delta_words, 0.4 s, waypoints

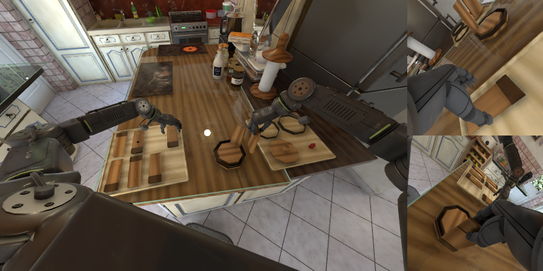R 212 428 351, 3 100 1, -100 3 -2, 3, tips 14 31 104, 20 46 105, 6 46 105, -8 36 47, -18 35 43. L -166 551 455, 0 100 4, -98 1 -20, 68, tips 13 1 104, 18 -80 105, 3 -80 105, -11 -80 102, -23 -81 89. Base. Head 18 52. Camera 612, 0 79 61, 100 0 0

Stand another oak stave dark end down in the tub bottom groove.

R left 20 down 18 away 2 tipnear 1 ccw 10 tipleft 1 close 3t501512496i499495498m499495498r500500500l500500500 L left 4 down 10 away 2 tipnear 2 open 1t500500500i500500500m500500500r500500500l500500500 B500500500 E500500
